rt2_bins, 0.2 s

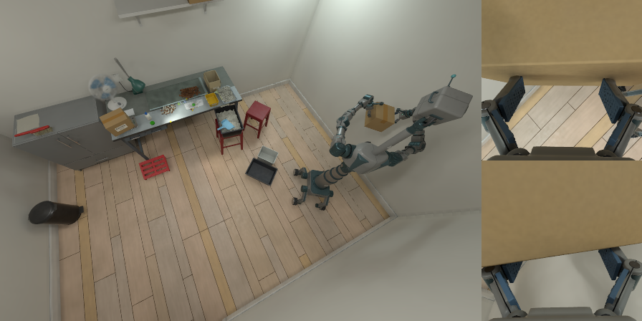R 559 -398 1075, 29 19 -94, 95 -20 25, 90. L 603 -204 1066, -1 -69 -72, -96 21 -20, 93. Base. Camera -730 989 2327, 40 3 -92, 17 -98 5

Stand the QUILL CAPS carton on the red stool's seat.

0 128 128 128 128 128 128 16 128 128 128 128 128 128 22 145 126 133
